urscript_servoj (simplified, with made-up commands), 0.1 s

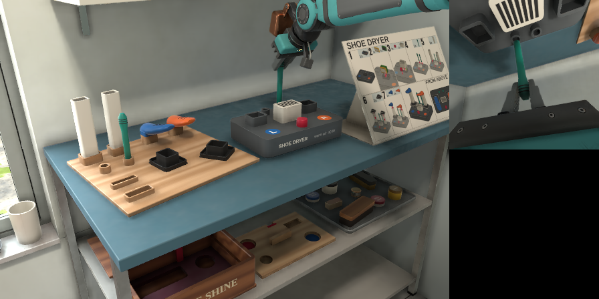R joints 14 -3 106 0 32 0, 759 -169 199, 69 -16 -70, 23 97 0, 20. Camera -53 698 471, 71 -57 -41, -64 -77 -3
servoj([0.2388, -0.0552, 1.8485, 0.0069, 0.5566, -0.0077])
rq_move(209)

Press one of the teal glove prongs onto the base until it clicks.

servoj([0.2382, -0.0555, 1.8590, 0.0064, 0.5463, -0.0068])
rq_move(255)
